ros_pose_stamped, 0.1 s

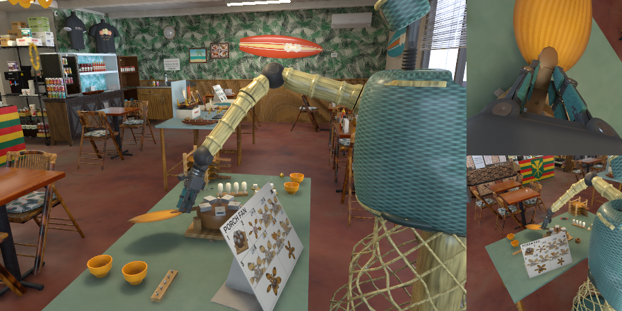R 858 159 888, 29 30 -91, 71 -70 -1, 27. Base. Camera 141 1298 1491, 38 -88 -27, -92 -39 -2
pose: {position: {x: 0.8580, y: 0.1589, z: 0.8879}, orientation: {x: -0.902, y: -0.377, z: -0.194, w: 0.084}}
gripper: {position: 0.0270}
base: {forward: 0.0000, left: 0.0000, turn_left: 0.000}

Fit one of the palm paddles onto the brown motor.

pose: {position: {x: 0.8473, y: 0.1478, z: 0.8886}, orientation: {x: -0.901, y: -0.377, z: -0.196, w: 0.085}}
gripper: {position: 0.0000}
